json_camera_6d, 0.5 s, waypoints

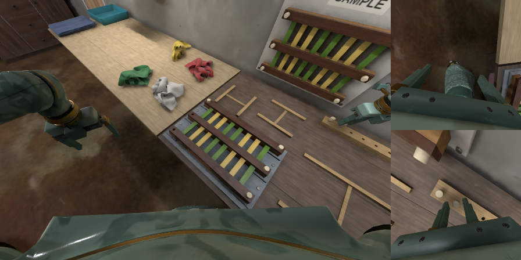R 662 -33 569, 1 39 92, 100 -2 0, 32. L -333 32 444, 0 54 84, 91 -35 23, 110. Base. Camera 519, 0 -54 -84
{"right": {"position": [0.662, -0.033, 0.569], "rotation": [-0.017, -0.923, 0.385, 1.000, -0.018, 0.000], "gripper": 0.032}, "left": {"position": [-0.333, 0.032, 0.444], "rotation": [-0.422, -0.764, 0.488, 0.907, -0.354, 0.229], "gripper": 0.110}, "base": [0.000, 0.000, 0.000]}

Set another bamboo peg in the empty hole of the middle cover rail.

{"right": {"position": [0.662, -0.028, 0.576], "rotation": [-0.016, -0.923, 0.384, 1.000, -0.018, -0.001], "gripper": 0.032}, "left": {"position": [-0.333, 0.032, 0.444], "rotation": [-0.422, -0.764, 0.488, 0.907, -0.354, 0.229], "gripper": 0.110}, "base": [0.000, 0.000, 0.000]}
